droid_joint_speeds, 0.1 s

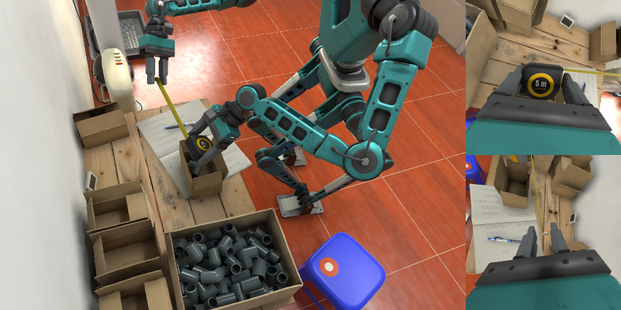R joints 55 4 -35 46 -107 72 -106, 606 14 230, 9 74 -67, 83 31 46, 30. L joints 26 45 -43 111 -161 74 65, 507 247 194, 62 7 -78, 25 -96 11, 76. Torso joints 62. Camera 570 789 918, -17 -56 -81, -98 17 9

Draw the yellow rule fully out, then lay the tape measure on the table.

[0.05, 0.12, 0.03, 0.05, 0.07, 0.12, 0.00, 0.68, 0.01, 0.01, 0.01, -0.03, 0.03, -0.03, -0.03, 0.30, 0.000]
